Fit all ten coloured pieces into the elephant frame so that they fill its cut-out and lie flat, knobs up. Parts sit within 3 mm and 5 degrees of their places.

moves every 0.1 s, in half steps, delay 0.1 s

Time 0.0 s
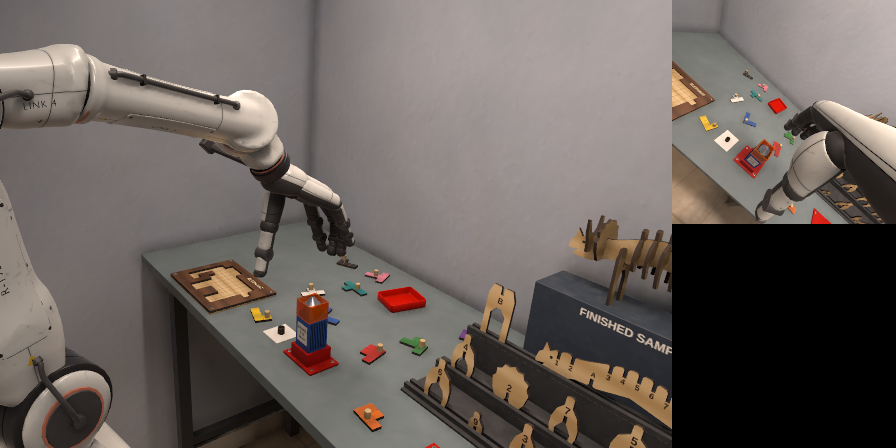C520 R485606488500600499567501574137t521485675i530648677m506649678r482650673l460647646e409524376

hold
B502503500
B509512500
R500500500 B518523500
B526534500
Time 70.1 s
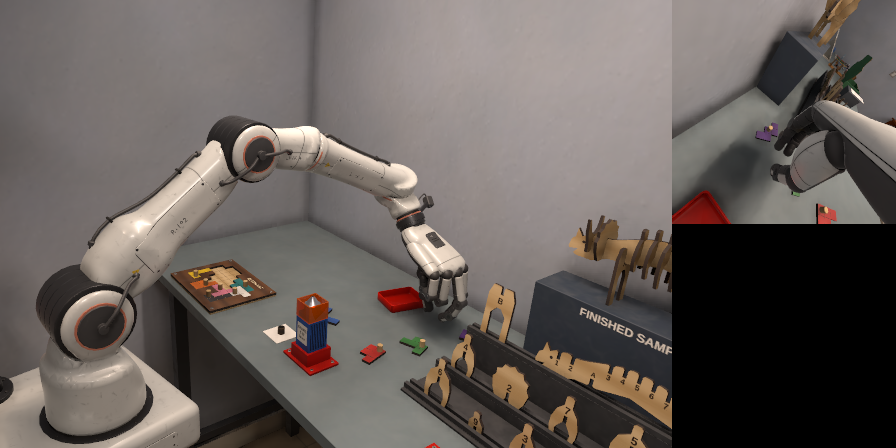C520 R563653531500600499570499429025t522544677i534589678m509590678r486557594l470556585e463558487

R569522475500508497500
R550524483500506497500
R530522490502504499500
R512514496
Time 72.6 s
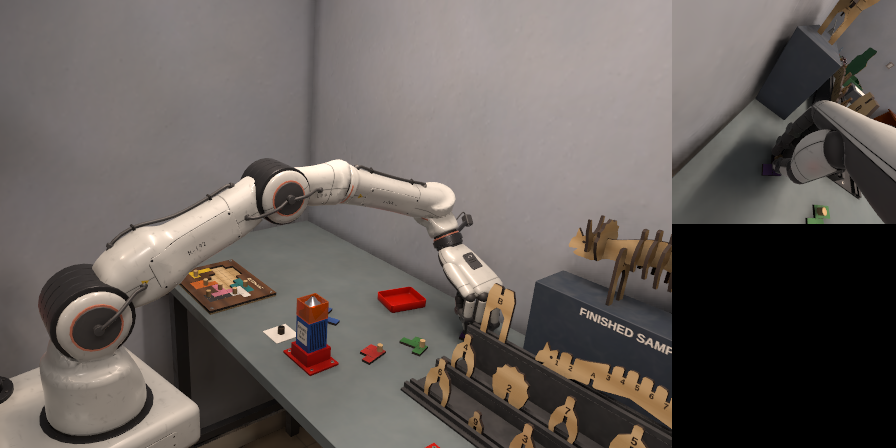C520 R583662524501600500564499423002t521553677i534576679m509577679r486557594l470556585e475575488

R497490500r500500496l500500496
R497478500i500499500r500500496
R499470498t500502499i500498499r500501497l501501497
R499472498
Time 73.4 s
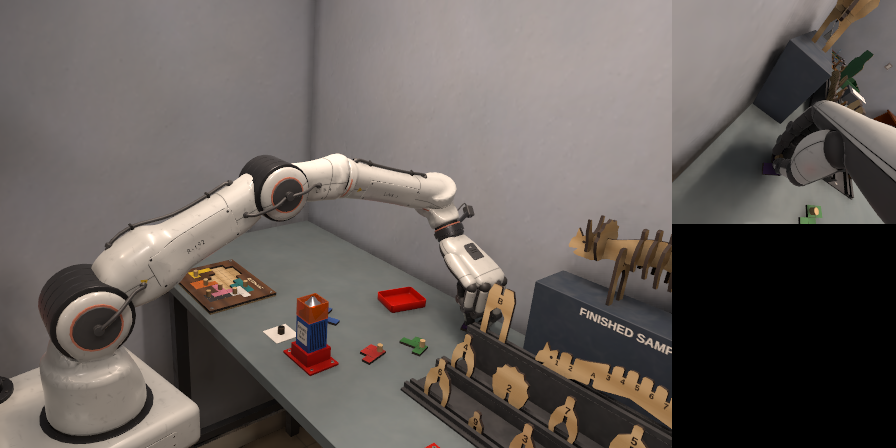C520 R583656524501600500564499423003t521555676i534578678m509578678r486558588l470557580e474573487

R484486505500502500500
R464474512
R435468524498504501500
R412472533498508501500
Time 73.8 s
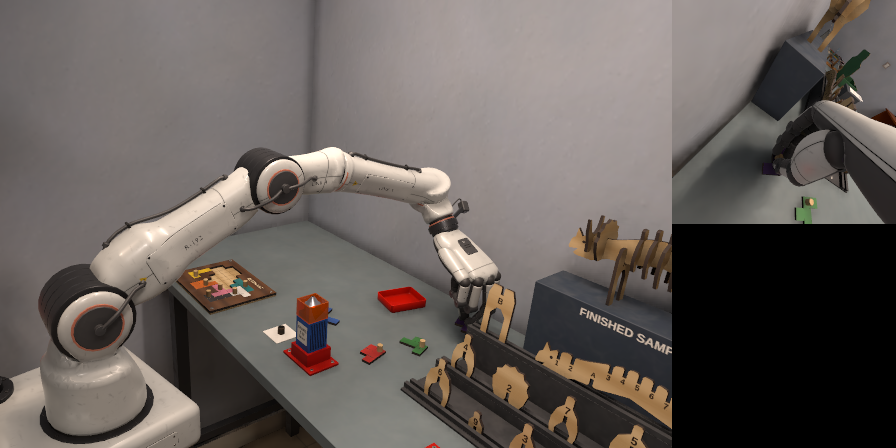C520 R578653526501600500563499422003t521555676i534578678m509578678r486558588l470557580e472570488

R402478539498510501500
R396484538498510501500
R396488538500508503500
R394490539498508504500
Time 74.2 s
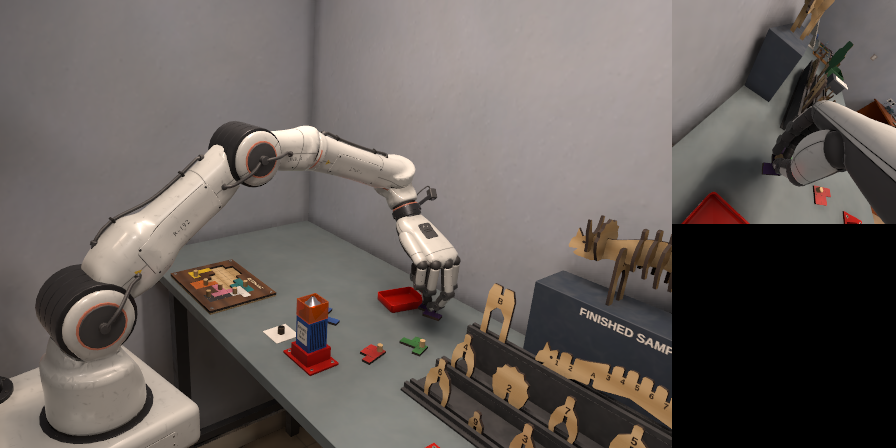C520 R557649534501600499557499418003t521555676i534578678m509578678r486558588l470557580e462559490

R395490539498510504500
R394494542500510503500
R395496539500508503500
R395496539498508504500
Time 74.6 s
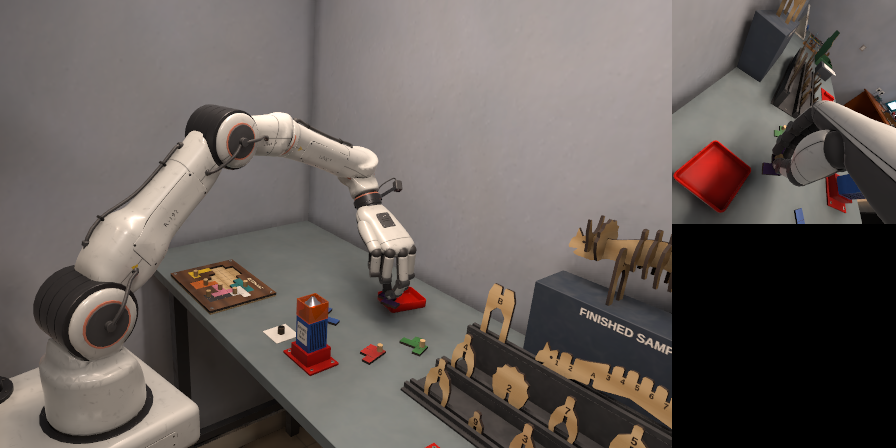C520 R534648543501600499552499414003t521555676i534578678m509578678r486558588l470557580e452553492

R395496539498510504500
R393496541500510503500
R396500538500508503500
R395500539500508503500
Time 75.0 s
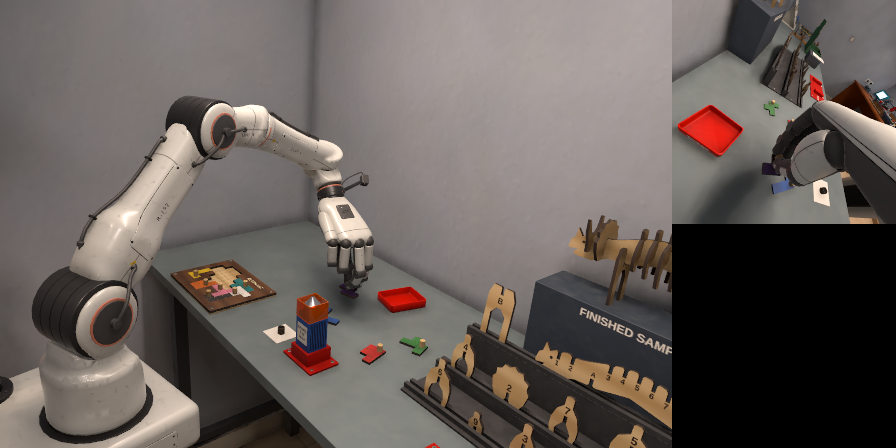C520 R512647552500600498546498411003t521555676i534578678m509578678r486558588l470557580e443550495

R395502539500510503500
R397502540500510503500t501502500m499498499r499500499l500500499
R397502540500508503500
R394502539500508503500
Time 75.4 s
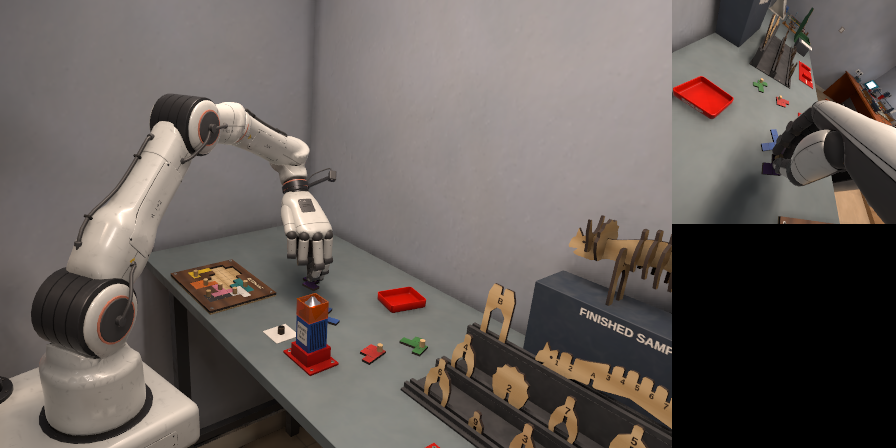C520 R490647561500600498540498408003t521554676i534578678m509578677r486558588l470557579e435550499

R396506538500510503500
R397508540500510503500
R397508540500508503500
R398510537500508503500
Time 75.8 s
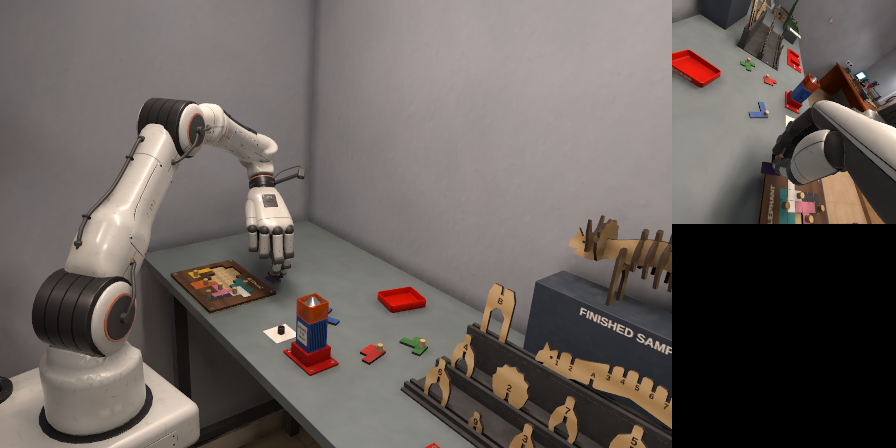C520 R467649569500600497533497406002t522554677i534578678m508578677r486558587l470557579e427553505

R398514537500508503500
R402518536500508503500
R416522531500508503500
R435528524501506504500
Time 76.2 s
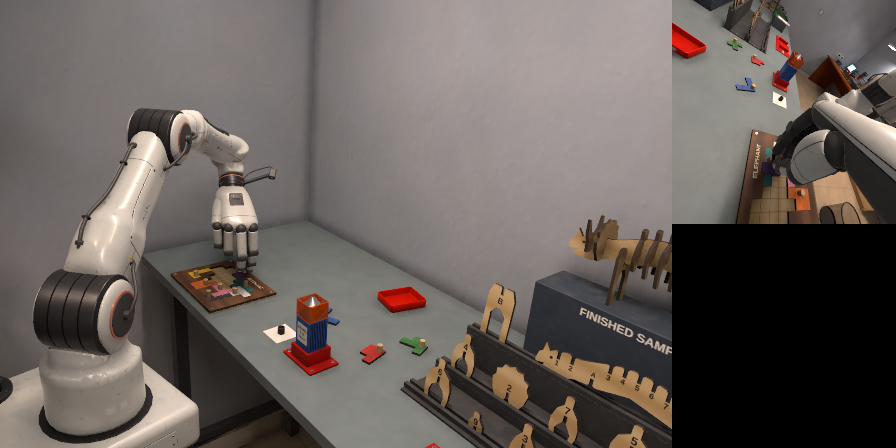C520 R448652576499600496528496404002t522554677i534578678m508578677r486558587l470557579e419558511

R464528512
R485526504
R497514500t499503499
R502504499
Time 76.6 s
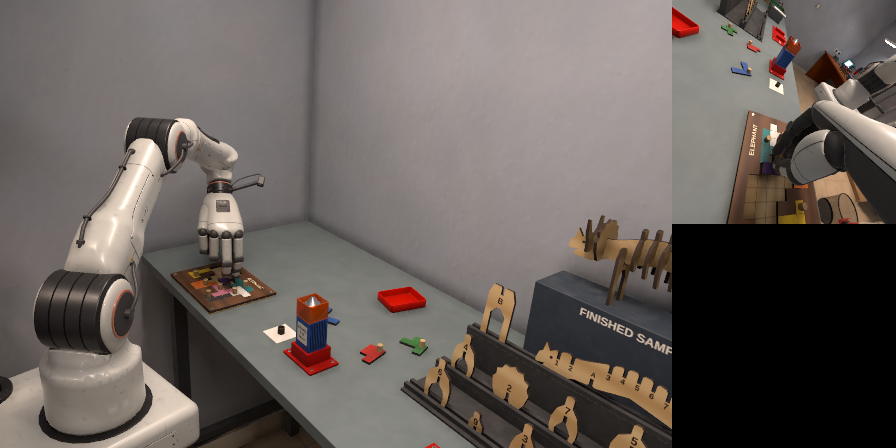C520 R438658580498600496526496403002t522554677i534578678m508578677r486558587l470557579e416563515

hold
hold
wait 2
R502498496
hold
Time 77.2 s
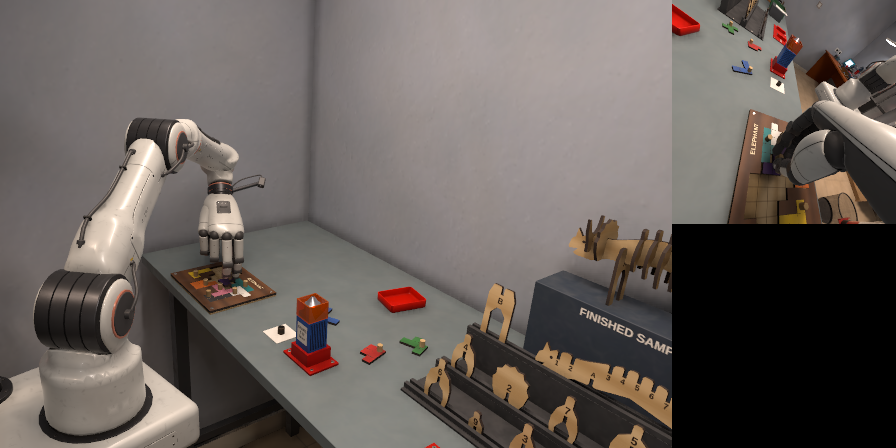C520 R438658580497600496526497403002t521555676i534578678m508578677r486558587l470557579e417564515

hold
hold
R501500494503498498500
R500500493508496497500
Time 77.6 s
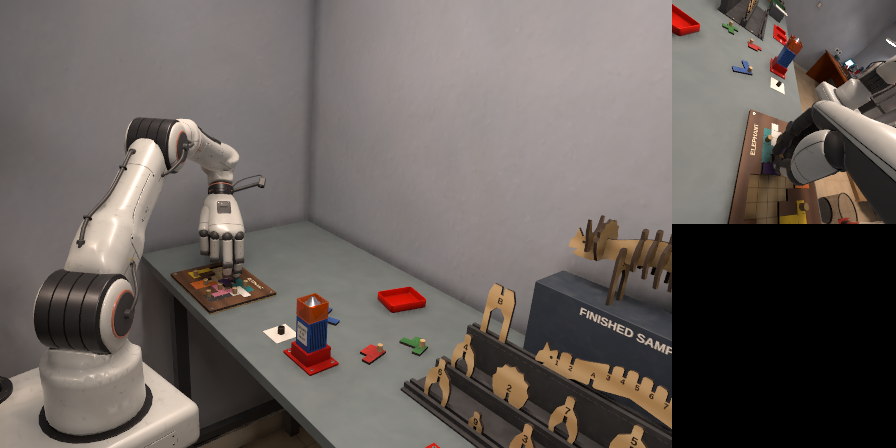C520 R439659580498600496526497404002t521555676i534578678m508578677r486558587l470557579e417563515

R499498496
R500498497
R500502497
R500504497
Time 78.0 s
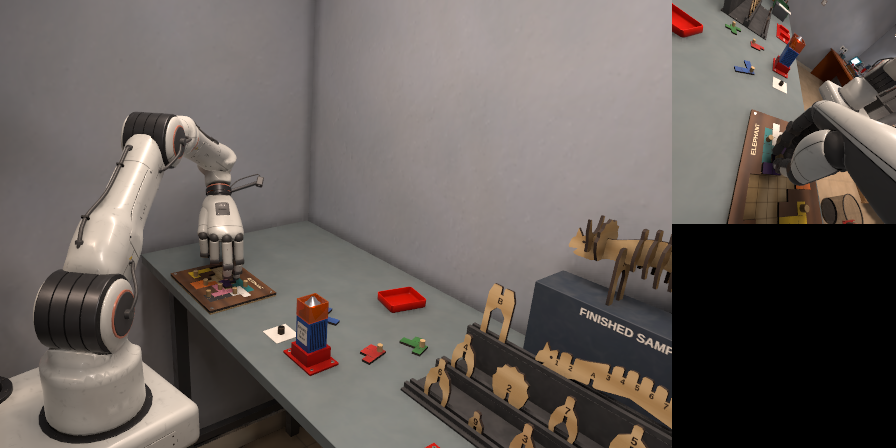C520 R439659580499600499528500404002t521555676i534578678m508578677r486558587l470557579e416561513

R500504497
R500504497
hold
hold
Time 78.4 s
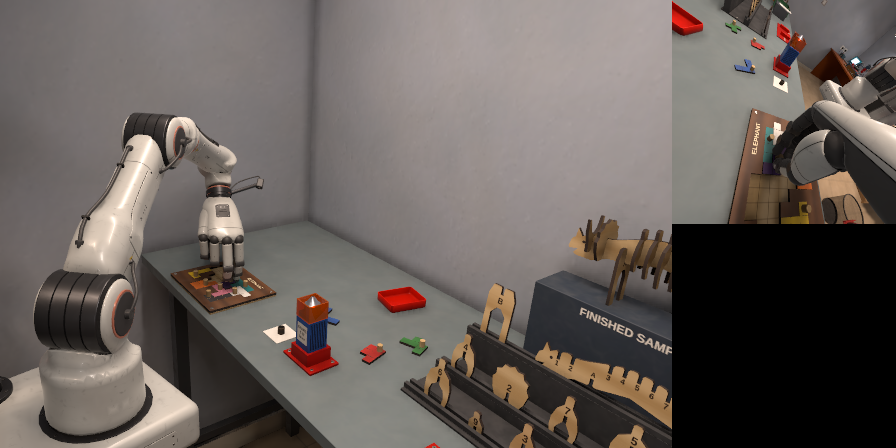C520 R439660580499600499528499404002t521555676i534578678m508578677r486558587l470557579e416561514

hold
R500498497503500500500
R503500498
R503500498
R502500496500498500500t500502499m500499500
